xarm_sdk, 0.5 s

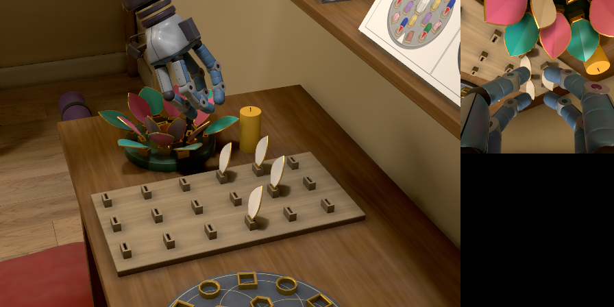R 580 -560 131, -37 -34 -86, 68 -74 0, 15, tips 18 -15 147, 18 16 146, -18 15 147, -18 -16 147. Base. Camera -420 -248 678, 80 -29 -52, -34 -94 0
arm.set_servo_cartesian([579.6, -559.8, 130.7, 179.8, 30.3, 42.5])
arm.set_gripper_position(102)
arm.move_thumb(18.3, -15.3, 146.9)
arm.move_index(18.4, 15.8, 146.4)
arm.move_middle(-18.4, 15.5, 146.9)
arm.move_ring(-18.4, -15.6, 146.9)
base.move(0.0, 0.0, 0.0)

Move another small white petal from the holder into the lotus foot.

arm.set_servo_cartesian([547.7, -583.4, 113.5, 192.5, 40.9, 20.7])
arm.set_gripper_position(103)
arm.move_thumb(18.3, -15.0, 146.9)
arm.move_middle(-18.4, 14.7, 146.9)
arm.move_ring(-18.4, -14.9, 146.9)
base.move(0.1, 0.1, 0.0)
